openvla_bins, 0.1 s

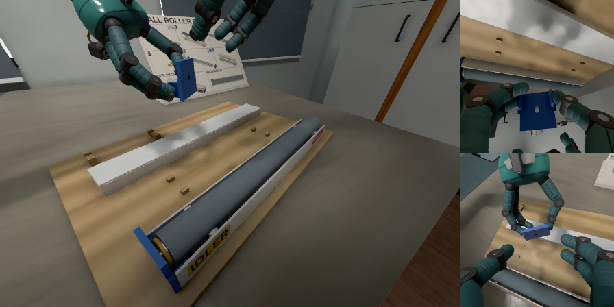R -16 -154 217, -64 54 55, 34 -45 83, 63, tips 0 -41 145, 12 40 146, -12 40 146. L -85 -108 268, 64 71 30, 35 -61 71, 36, tips 0 28 145, 12 -19 145, -12 -32 147. Base. Head -12 35. Camera 210, 0 -82 -57

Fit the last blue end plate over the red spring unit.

122 133 132 128 127 130 129 128 128 128 128 128 128 128 128 128 128 128 128 128 128 128 44 128 128 128 128 128 128 128 128 128 128 128 128 128 128
